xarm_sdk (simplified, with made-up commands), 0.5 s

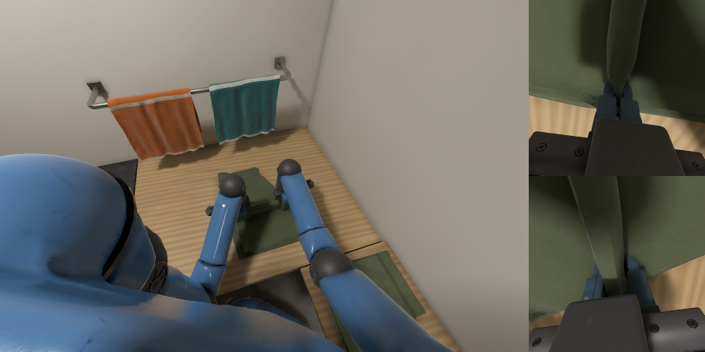R 527 144 657, 0 0 -100, 74 68 0, 26. L 396 281 683, 8 7 -99, -74 -67 -10, 8. Base. Head 25 52. Camera 97 32 1406, 56 26 -79, 42 -91 0
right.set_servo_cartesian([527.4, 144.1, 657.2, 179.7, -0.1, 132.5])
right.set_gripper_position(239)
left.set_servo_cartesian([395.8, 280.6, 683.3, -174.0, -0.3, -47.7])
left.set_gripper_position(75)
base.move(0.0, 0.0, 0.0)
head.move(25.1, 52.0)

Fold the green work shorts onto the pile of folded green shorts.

right.set_servo_cartesian([527.5, 143.8, 655.0, 180.1, -0.3, 132.0])
right.set_gripper_position(111)
left.set_servo_cartesian([396.3, 280.6, 683.0, -174.0, -0.2, -47.8])
left.set_gripper_position(45)
head.move(25.0, 51.9)
